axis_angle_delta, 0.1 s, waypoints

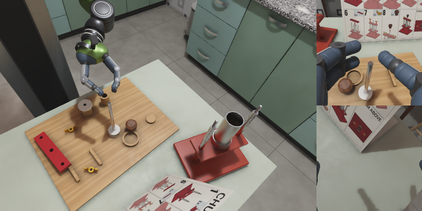R 567 -304 210, 51 39 -77, 78 -59 22, 126, tips 0 -75 146, 12 74 147, -12 74 147. L 360 110 228, 91 -18 -38, -19 -98 0, 22, tips 0 20 145, 12 -19 147, -12 -20 147. Base. Camera 726 -43 677, -42 42 -80, 63 78 8

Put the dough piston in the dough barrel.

right position: 0.0 0.1 0.0; rotation: -0.86 -0.50 -0.14 0.1
left position: -2.8 -0.2 -4.0; rotation: -0.15 -0.98 0.15 4.7; gripper: 2.3; thumb: 0.0 0.0 0.0; index: 0.0 0.0 0.0; middle: 0.0 0.0 0.0
base: 0.0 -0.1 0.0
